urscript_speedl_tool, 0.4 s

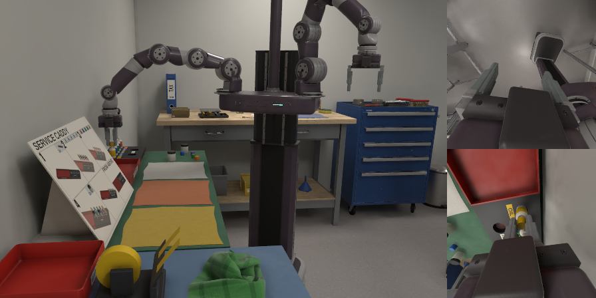R -495 337 1571, 0 100 0, -99 0 -12, 20. L 526 76 1365, 1 100 0, -93 1 36, 94. Base. Camera 431, 0 22 97, 100 -1 0

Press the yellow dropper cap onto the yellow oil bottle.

speedl(in_tool([0.001, 0.000, 0.014, 0.00, 0.00, 0.00]), a=5) # right
rq_move(255) # right
speedl(in_tool([0.000, 0.000, 0.000, 0.00, 0.00, 0.00]), a=5) # left
rq_move(0) # left
set_base([0.000, 0.000, 0.000])
